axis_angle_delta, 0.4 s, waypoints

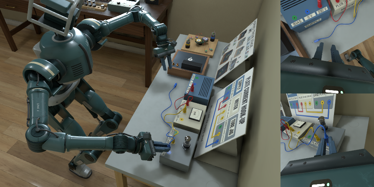R 663 -241 100, 75 52 -41, 57 -82 0, 11. L 512 229 148, 35 -28 -89, -64 -77 -1, 26. Base. Camera 797 -803 964, -29 66 -69, 92 39 -2

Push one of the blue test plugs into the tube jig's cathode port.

right position: 0.4 0.2 -0.7; gripper: 0.0
left position: 0.0 0.0 0.0; rotation: -0.72 0.69 0.11 0.1
base: 0.0 0.0 0.0
